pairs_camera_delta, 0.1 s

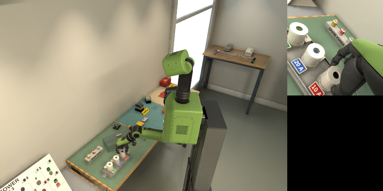R -153 402 1536, -2 85 53, -99 -10 13, 17, tips 4 23 124, 26 68 125, 6 44 69, -10 42 61. Base. Camera 1219, 2 -85 -53

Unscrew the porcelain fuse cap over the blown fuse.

position x=+0 y=+0 z=+0 rotation rx=+0.1 ry=+0.0 rz=-0.1 grip=-17 thumb thumb_x=+3 thumb_y=+24 thumb_z=-3 index index_x=-3 index_y=-20 index_z=-6 middle middle_x=+0 middle_y=+0 middle_z=-1 ring ring_x=+0 ring_y=-1 ring_z=-1 | base forward=+0 left=+0 turn_left=+0.0
